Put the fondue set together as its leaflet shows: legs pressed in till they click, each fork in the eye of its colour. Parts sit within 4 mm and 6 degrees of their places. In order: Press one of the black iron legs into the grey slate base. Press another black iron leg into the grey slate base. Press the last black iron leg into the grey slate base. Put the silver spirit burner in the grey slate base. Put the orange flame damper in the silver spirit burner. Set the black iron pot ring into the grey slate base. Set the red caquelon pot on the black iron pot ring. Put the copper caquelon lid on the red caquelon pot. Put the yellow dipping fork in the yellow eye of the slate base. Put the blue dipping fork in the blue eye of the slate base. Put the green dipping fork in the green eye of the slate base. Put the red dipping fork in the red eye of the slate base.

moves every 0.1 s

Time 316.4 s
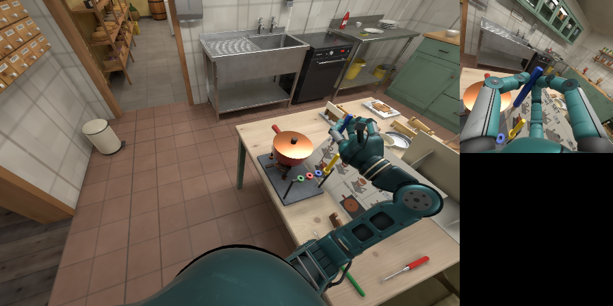C549 R587581348522502598598500478008t500479652i507504647m493504647e552628268 E509549

hold
hold
R504506498
R508512498
R511515498
R510515498
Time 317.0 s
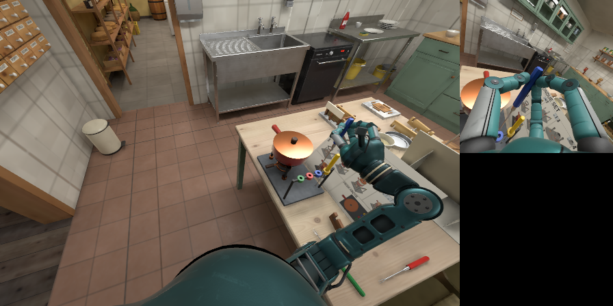C549 R590585347522502598598500478008t500479652i507504647m493504647e551629266 E509549

R506517498
R501517499
R499515500
R499512500
R500506500
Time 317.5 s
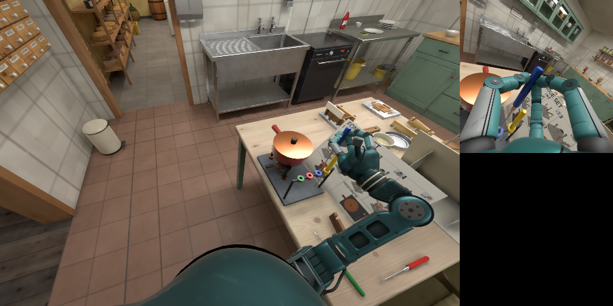C549 R592592347522501598598500478007t500479652i507504647m494504647e549632265 E509549

R501506501
hold
hold
R501498502
R500491501
